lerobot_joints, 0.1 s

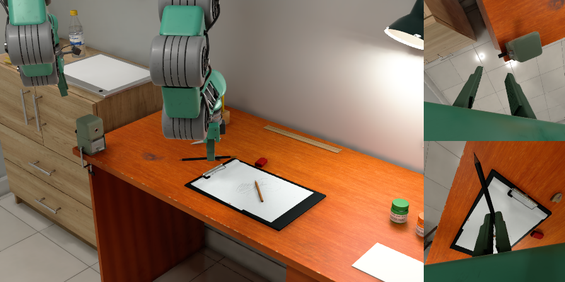R joints -20 -57 64 77 147 103 46, 275 -137 94, 0 -1 -100, 84 54 -1, 7. L joints 40 -37 73 61 148 121 48, 337 462 185, 10 -14 -98, -79 -62 1, 46. Torso joints 420. Base. Camera -1172 -919 998, 79 42 -45, 47 -88 -1
{"right_j1.pos": -20.3, "right_j2.pos": -57.0, "right_j3.pos": 64.4, "right_j4.pos": 77.2, "right_j5.pos": 147.5, "right_j6.pos": 102.6, "right_j7.pos": 45.7, "right_grip.pos": 7, "left_j1.pos": 39.8, "left_j2.pos": -36.6, "left_j3.pos": 72.8, "left_j4.pos": 61.1, "left_j5.pos": 148.5, "left_j6.pos": 121.3, "left_j7.pos": 48.2, "left_grip.pos": 44, "t1.pos": 419.7, "forward.pos": 0.0, "left.pos": 0.0, "turn_left.pos": 0.0}

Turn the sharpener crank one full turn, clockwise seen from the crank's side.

{"right_j1.pos": -30.8, "right_j2.pos": -47.9, "right_j3.pos": 63.2, "right_j4.pos": 72.9, "right_j5.pos": 146.1, "right_j6.pos": 107.3, "right_j7.pos": 64.8, "right_grip.pos": 0, "left_j1.pos": 40.7, "left_j2.pos": -32.3, "left_j3.pos": 70.6, "left_j4.pos": 55.0, "left_j5.pos": 151.2, "left_j6.pos": 120.1, "left_j7.pos": 33.0, "left_grip.pos": 44, "t1.pos": 419.7, "forward.pos": 0.0, "left.pos": -0.1, "turn_left.pos": 0.0}
